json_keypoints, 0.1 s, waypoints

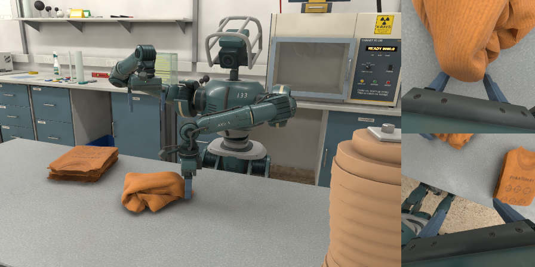R 343 -264 1045, 0 0 -100, 59 -81 0, 110. L 509 -23 822, 0 -1 -100, -91 -42 0, 74. Base. Camera 1359 322 1302, -90 -32 -29, -34 94 2
{"right": {"points": [343.2, -263.7, 1164.5, 305.2, -210.9, 1044.6, 381.5, -316.2, 1044.5]}, "left": {"points": [508.7, -22.2, 941.8, 466.1, -43.0, 822.1, 551.1, -3.7, 821.6]}, "base": [0.0, 0.0, 0.000]}

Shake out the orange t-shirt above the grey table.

{"right": {"points": [343.2, -263.6, 1164.6, 305.5, -210.6, 1044.6, 381.2, -316.4, 1044.6]}, "left": {"points": [508.6, -22.3, 942.1, 473.0, -40.4, 822.3, 544.0, -6.6, 821.9]}, "base": [0.3, 0.3, 0.000]}
